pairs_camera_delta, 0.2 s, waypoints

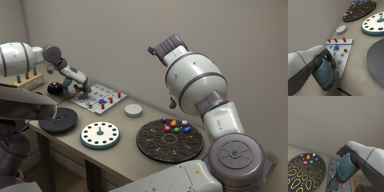R 159 6 1262, -2 84 54, 80 -31 51, 119, tips 21 -14 152, 30 130 154, 6 130 155. L -326 5 1723, -9 84 53, -98 1 -19, 13, tips 24 -34 133, 26 -81 135, 8 -54 93. Camera 962, 2 -84 -54

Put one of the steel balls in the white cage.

R: position x=+0 y=+0 z=+0 | L: position x=+0 y=+5 z=+3 grip=+1 thumb thumb_x=+1 thumb_y=+1 thumb_z=-1 index index_x=+0 index_y=+1 index_z=+0 middle middle_x=+0 middle_y=+0 middle_z=+0
